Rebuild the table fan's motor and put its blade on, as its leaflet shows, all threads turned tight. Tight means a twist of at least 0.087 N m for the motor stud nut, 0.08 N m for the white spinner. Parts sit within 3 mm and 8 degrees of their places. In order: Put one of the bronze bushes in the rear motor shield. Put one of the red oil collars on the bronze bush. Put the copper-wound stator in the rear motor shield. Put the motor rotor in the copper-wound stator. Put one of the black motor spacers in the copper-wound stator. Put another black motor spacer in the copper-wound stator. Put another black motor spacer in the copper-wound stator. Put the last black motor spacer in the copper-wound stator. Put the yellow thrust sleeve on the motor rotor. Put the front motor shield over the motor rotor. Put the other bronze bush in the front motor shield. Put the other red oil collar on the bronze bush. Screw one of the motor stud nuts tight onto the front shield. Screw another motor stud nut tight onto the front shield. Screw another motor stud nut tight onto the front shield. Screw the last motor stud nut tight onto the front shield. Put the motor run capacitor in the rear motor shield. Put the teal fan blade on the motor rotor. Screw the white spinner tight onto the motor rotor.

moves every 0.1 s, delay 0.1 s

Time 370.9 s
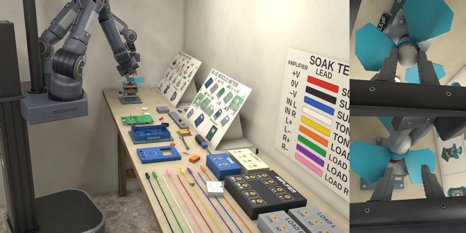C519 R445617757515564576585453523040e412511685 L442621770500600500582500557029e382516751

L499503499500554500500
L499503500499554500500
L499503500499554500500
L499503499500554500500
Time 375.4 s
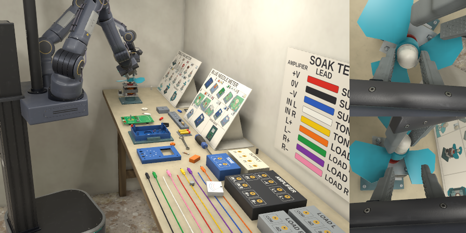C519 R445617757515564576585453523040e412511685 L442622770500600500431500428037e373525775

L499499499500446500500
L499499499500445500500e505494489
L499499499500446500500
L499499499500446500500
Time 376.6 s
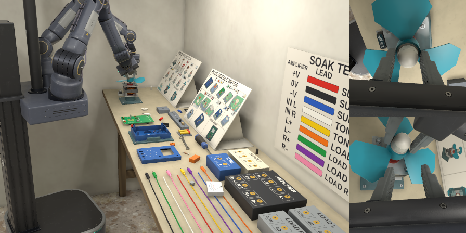C519 R445617757515564576585453523040e412511685 L442621770500600500599500514037e379517757

L499499499500446500500
L499499499500446500500
L499499499500445500500
L499499499500445500500
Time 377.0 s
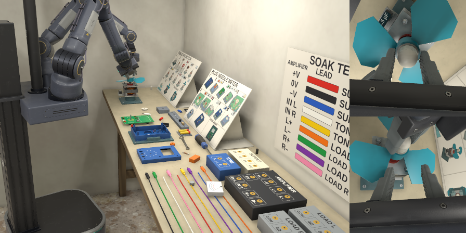C519 R445617757515564576585453523040e412511685 L441621770500600500557500582037e382515749

L499499499501446500500
L499500499501451500500e512504474
L500500499500468500500
L500499499
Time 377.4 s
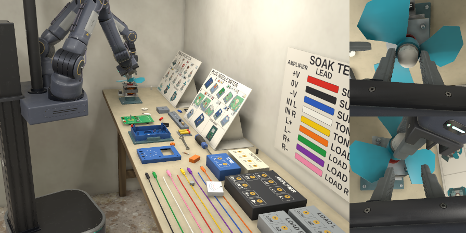C519 R445617757515564576585453523040e412511685 L441621770500600500481500598037e386516739

hold
L499499500500500500463
hold
hold
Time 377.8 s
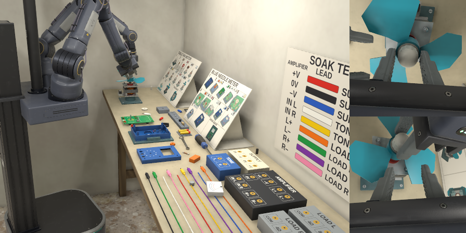C519 R445617757515564576585453523040e412511685 L442621770500600500471500596037e387516738

hold
hold
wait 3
L499501499500504500500
L499502499500511500500
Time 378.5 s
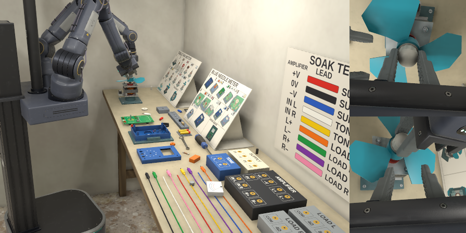C519 R445617757515564576585453523040e412511685 L442621770500600500471500596029e387516738

L499503500500528500500
L499503500500545500500
L499503500500553500500
L499503500500555500500
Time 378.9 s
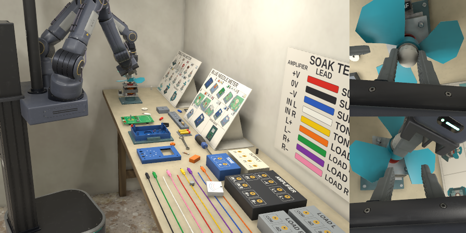C519 R445617757515564576585453523040e412511685 L442621770500600500510500600029e385516742

L499503500500554500500
L499503500500554500500
L499503500500554500500
L499503500500554500500
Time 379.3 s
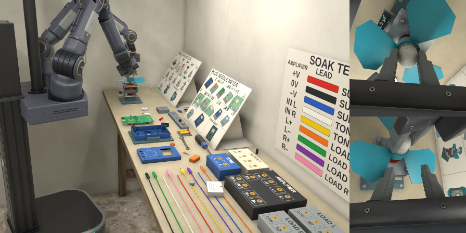C519 R445617757515564576585453523040e412511685 L442621770500600500579500561029e382516749

L499503500500554500500
L499503499500554500500
L499503499500555500500
L499503500500555500500
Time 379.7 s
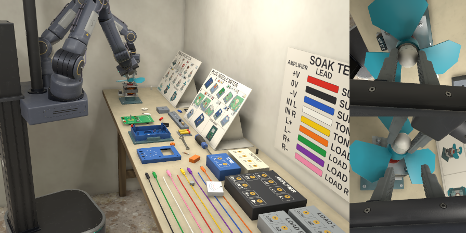C519 R445617757515564576585453523040e412511685 L442621770500600501599500485029e380517756

L499503500499555500500
L499503500499554500500
L499503499500555500500
L499503499500554500500
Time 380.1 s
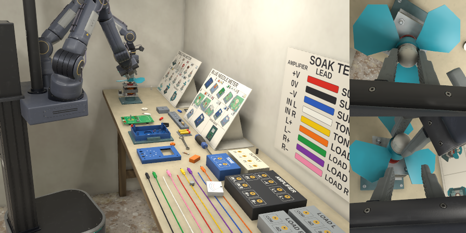C519 R445617757515564576585453523040e412511685 L442621770500600500557500418029e377519763

L499503500500555500500
L499503500500554500500
L499503499500555500500
L499503499500554500500
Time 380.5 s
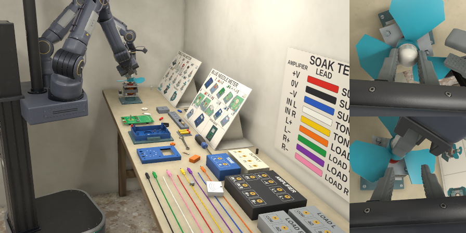C519 R445617757515564576585453523040e412511685 L442621770500600500479500402029e375522769

L499503500500555500500
L499503500500554500500
L499503499500555500500e497513517
L499503499500555500500
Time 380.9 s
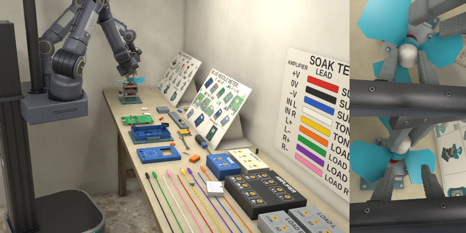C519 R445617757515564576585453523040e412511685 L442621770500600500415500447029e373525774

L499503500500553500500
L499503500500555500500
L499503500500555500500
L499503499500555500500
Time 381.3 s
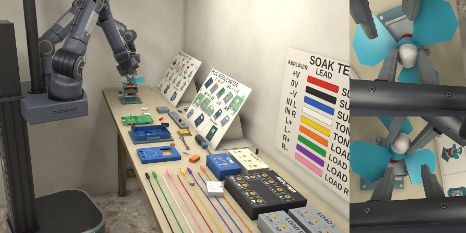C519 R445617757515564576585453523040e412511685 L442621770500600500403500525029e371529780

L499503499500554500500
L499503499500554500500
L499503500500555500500
L499503500500550500510e498514511
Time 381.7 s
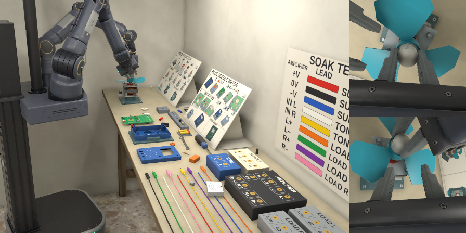C519 R445617757515564576585453523040e412511685 L442621770500600500452500588029e370534784

L499502500500531500508
L499502500500511500500
L499502499
hold
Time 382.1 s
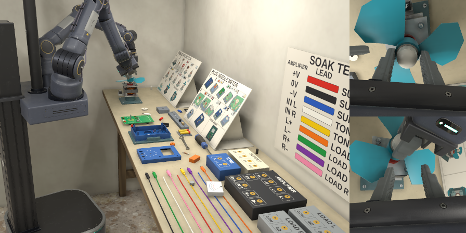C519 R445618757515564576585453523040e412511685 L442622771500600500498500600039e369537787

hold
hold
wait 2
L500499499500478500500
L500499499500455500500
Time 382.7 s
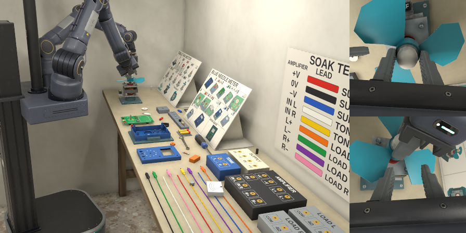C519 R445617757515564576585453523040e412511685 L441622770500600500498500600037e369537787

L499499499501445500500
L499499499501445500500
L499499499500446500500
L500498499500446500500e502493492
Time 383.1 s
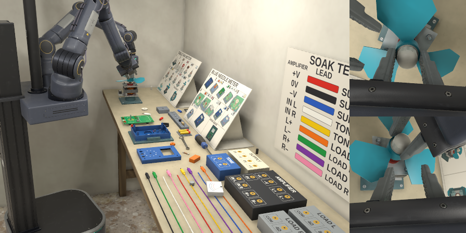C519 R445617757515564576585453523040e412511685 L441622770500600500431500572037e371532783

L500499499500445500500
L499499499500445500500
L499498499501446500500
L499499499501446500500
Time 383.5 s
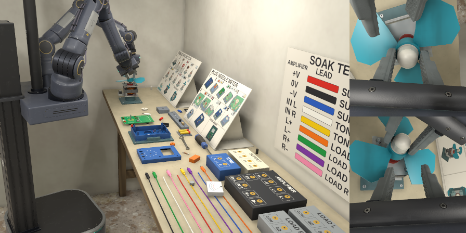C519 R445617757515564576585453523040e412511685 L441622770500600500400500497037e372528778

L500499499500444500500
L500499499500444499500
L499499499500446500500
L499499499500445500500
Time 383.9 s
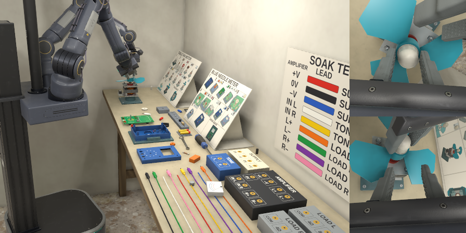C519 R445617757515564576585453523040e412511685 L442622770500600500434500425037e373524773

L499499499500445500500
L499499499500446500500e505495489
L499499499500446500500
L500499500500445500500
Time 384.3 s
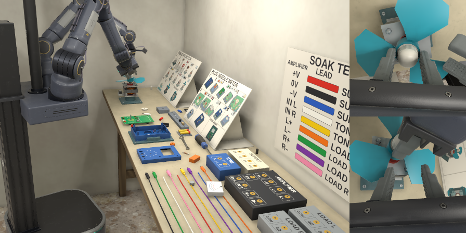C519 R445617757515564576585453523040e412511685 L441622770500600500511500401037e375521767

L500499499500444500500
L499499499500445500500
L499499499500446500500
L500499499501446500500
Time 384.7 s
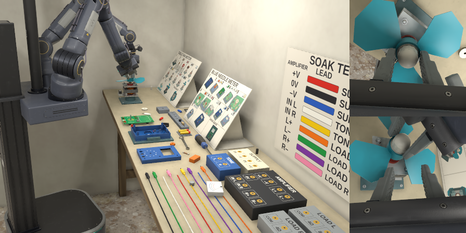C519 R445617757515564576585453523040e412511685 L441622770500600500581500442037e378518760

L500499499501445500500
L499499499500446500500
L499499499500445500500e506499487
L499499499500445500500
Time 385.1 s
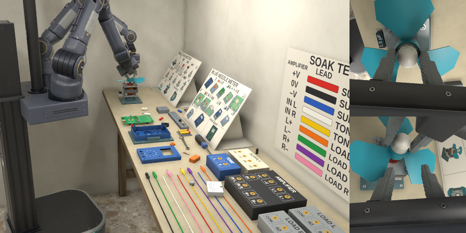C519 R445617757515564576585453523040e412511685 L442622770500600500598500519037e381516753

L499499499500446499500
L499499499500445499500
L499499499500446500500
L499500499500445500500
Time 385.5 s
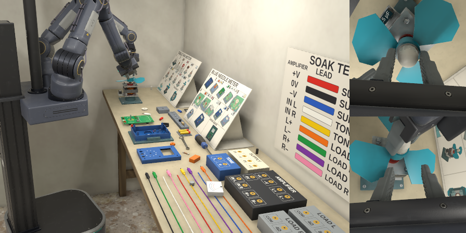C519 R445617757515564576585453523040e412511685 L441621770501600500552500585037e383515746

L500500499500445500500
L499499500500448500500e514506471
L499499500501469500500
L500499499501489500500
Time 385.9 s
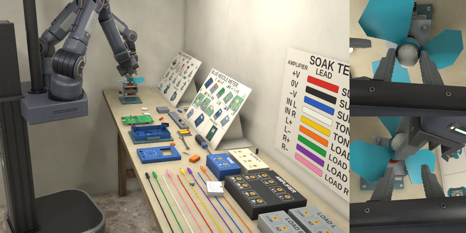C519 R445617757515564576585453523040e412511685 L441622770500600500474500597037e388517736

hold
L499499499500500500463
L499499499
L499499499500501500500
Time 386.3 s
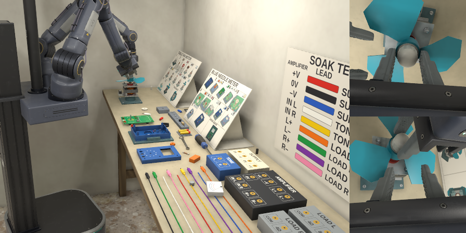C519 R445617757515564576585453523040e412511685 L442622770500600500464500593037e389517734

hold
hold
hold
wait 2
L499501499500504500500
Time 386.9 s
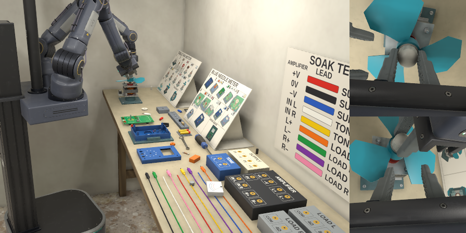C519 R445617757515564576585453523040e412511685 L442621770500600500465500594029e389517734

L499502499500511500500
L499503499500528500500
L499503500500545500500
L499503500499552500500
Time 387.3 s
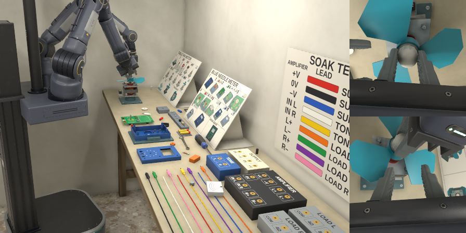C519 R445617757515564576585453523040e412511685 L442621770500600501494499600029e388516735

L499503500499554500500
L499503499500554500500
L499503499500554500500
L499503499500555500500
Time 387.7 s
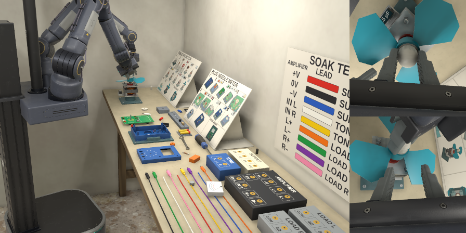C519 R445617757515564576585453523040e412511685 L442622770500600501575499567029e384516745

L499503500500556500500
L499503500500556500500
L499503500500554500500
L499503499500554500500
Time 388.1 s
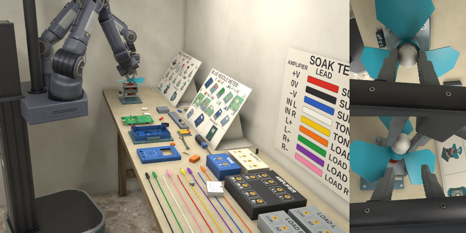C519 R445617757515564576585453523040e412511685 L442622770500600500600500500029e381516751

L499503499500555500500
L499503499500555500500
L499503500500555500500
L499503500500555500500
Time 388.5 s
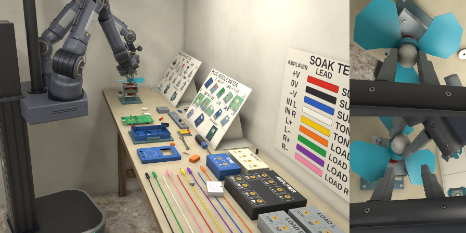C519 R445617757515564576585453523040e412511685 L442622770500600501568500427029e379517758

L499503500500555500500
L499503499500556500500
L499503499500554500500
L499503499500555500500
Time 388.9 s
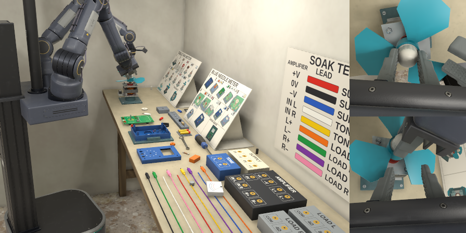C519 R445617757515564576585453523040e412511685 L442622770500600500494500400029e376520765

L499503500500555500500
L499503500500555500500
L499503500500556500500
L499503499500554500500
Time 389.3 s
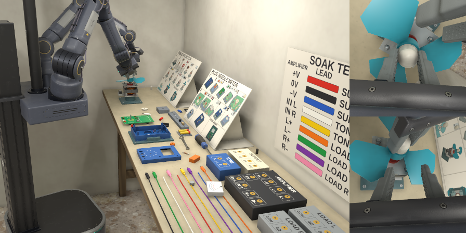C519 R445617757515564576585453523040e412511685 L442622770500600500423500436029e374523771

L499503499500555500500
L499503499500555500500
L499503500500556500500e497514516
L499503500500556500500
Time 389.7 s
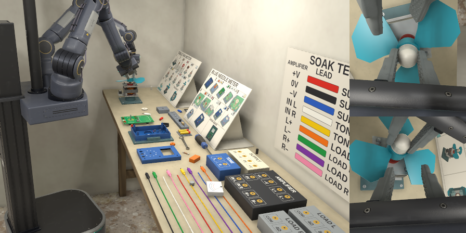C519 R445617757515564576585453523040e412511685 L442622770500600500401500513029e372526776

L499503500500554500500
L499503499500556500500
L499503499500556500500
L499503500500554500500
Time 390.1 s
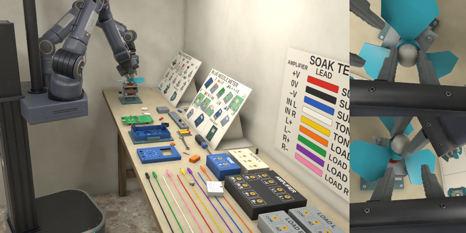C519 R445617757515564576585453523040e412511685 L442622770500600500441500581029e371531781

L499503500500552500510
L499503500500533500508
hold
L499503499500502500500
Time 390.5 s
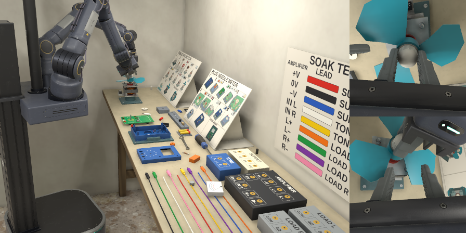C519 R445617757515564576585453523040e412511685 L442622770500600500497500600029e370535785

hold
hold
hold
hold
L499499499500479500500
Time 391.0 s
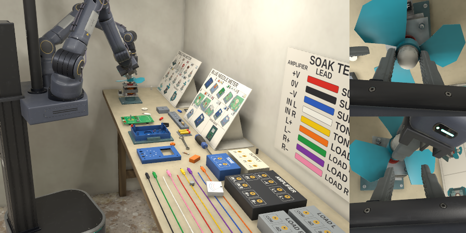C519 R445617757515564576585453523040e412511685 L441623770500600500497500600037e370535785

L499499499500458500500
L500498499500450500500e502493493
L500498499500450500500
L499499500501450500500
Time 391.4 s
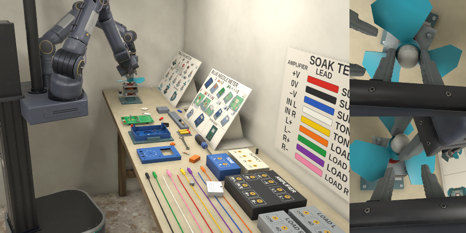C519 R445617757515564576585453523040e412511685 L442622770500600500441500581037e371532783

L500499499501450500500
L500499499500449500500
L499498499500451499500
L499499499500449500500
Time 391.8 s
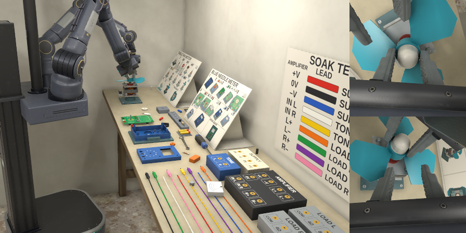C519 R445617757515564576585453523040e412511685 L442622770500600500402500519037e372528778

L499499499500449500500
L500499499500449500500
L499498499500450500500
L499499499501450500500
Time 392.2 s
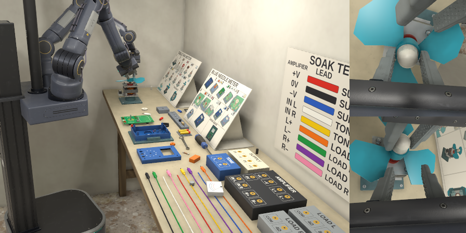C519 R445617757515564576585453523040e412511685 L441622770500600500416500446037e373524773

L499499499501449500500e505495490
L500499499500450500500
L499499500500450500500
L499499499500450500500
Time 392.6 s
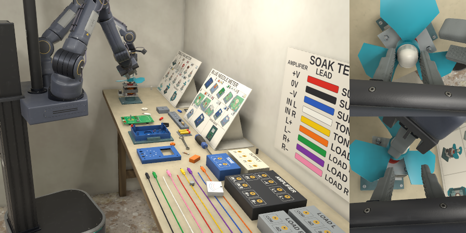C519 R445617757515564576585453523040e412511685 L442622770500600500476500403037e375521768

L499498499500450500500
L500498499500451500500
L500499499500453500500
L499500499500472500500
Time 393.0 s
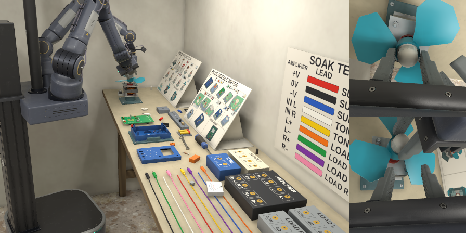C519 R445617757515564576585453523040e412511685 L442622770500600500550500413037e377519762

L499499499500491499500
hold
L499499500500500500463
hold
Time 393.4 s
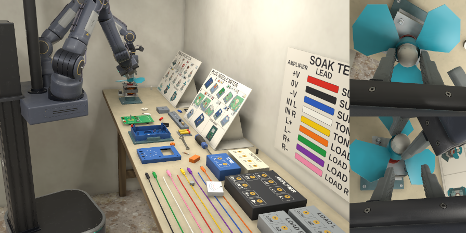C519 R445617757515564576585453523040e412511685 L441622770501600500563500423037e378518760

hold
hold
hold
hold
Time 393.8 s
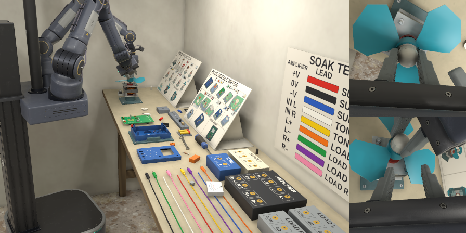C519 R445617757515564576585453523040e412511685 L441622770500600500563500423029e378518760

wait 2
L500502499501504500500
L500504499501511500500
L499504499500528500500
L499504500500544500500
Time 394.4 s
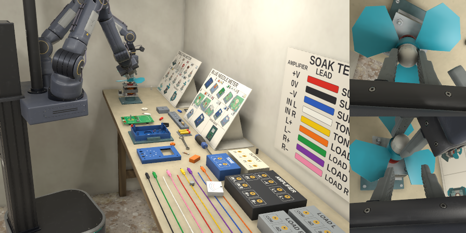C519 R445617757515564576585453523040e412511685 L442622770500600501557500418029e378518761

L499504500500552500500
L499504499500553500500
L499504499500554500500
L499504499500555500500
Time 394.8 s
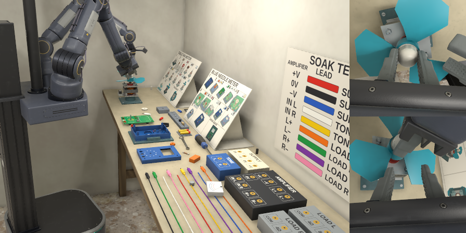C519 R445617757515564576585453523040e412511685 L442622770500600500490500401029e376520766

L499504499500555500500
L499504499500555500500
L499504499500555500500
L499504499500550500500
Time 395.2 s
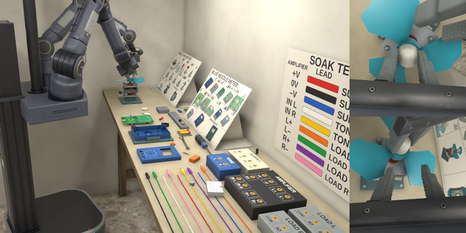C519 R445617757515564576585453523040e412511685 L442622770500600500421500439029e374523772

L499504499500532500500
L498504500500512500500
hold
hold
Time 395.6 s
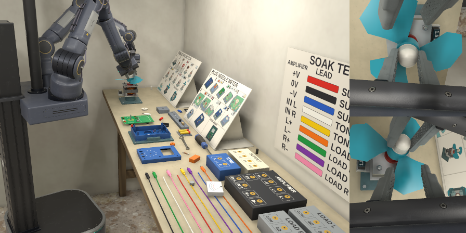C519 R445617757515564576585453523040e412511685 L442622770501600500402501482029e373526775

R495505499500506500500 L499504499
R493511499500511500500
R497516499500510500500
R504518500501506500500
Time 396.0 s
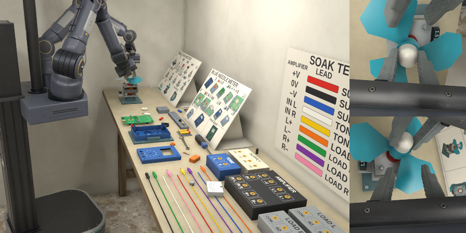C519 R444620757520564574587453516040e407512690 L442622770500600500402500482029e373526775

R506517500 L499506499
R506514499 L499507499
R503508499
hold
